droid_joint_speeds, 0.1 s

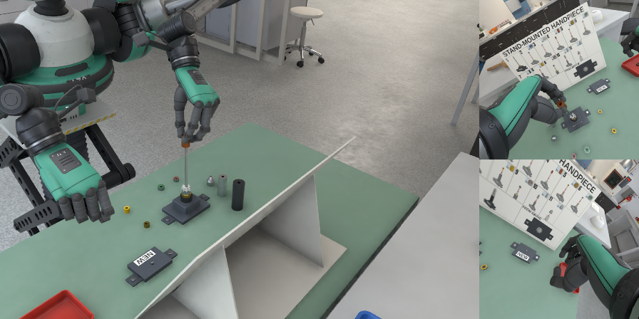R joints 101 70 -83 118 -112 69 -128, 530 -237 151, 3 7 -100, 100 0 3, 11, tips 18 28 106, 18 66 108, 6 43 74, -9 40 66, -21 39 60. L joints 131 39 -108 115 81 -59 83, 501 12 201, -2 -26 -96, -100 7 0, 9, tips 15 -34 124, 24 -56 126, 6 -59 125, -10 -43 56, -22 -42 51. Torso joints 221. Base. Camera 1066 -528 656, -51 66 -55, 76 64 6

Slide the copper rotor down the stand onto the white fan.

[0.00, 0.00, 0.00, 0.00, 0.00, 0.00, 0.00, 0.88, 0.000, 0.000, 0.000, 0.000, 0.000, 0.000, 0.000, 0.000, 0.000, 0.000, 0.000, 0.000, 0.000, 0.000, 0.000, -0.19, 0.00, -0.11, 0.08, -0.32, 0.12, 0.18, 1.00, 0.000, 0.000, 0.000, 0.000, 0.000, 0.000, 0.000, 0.000, 0.000, 0.000, 0.000, 0.000, 0.000, 0.000, 0.000, 0.000, 0.000, 0.000, 0.00]
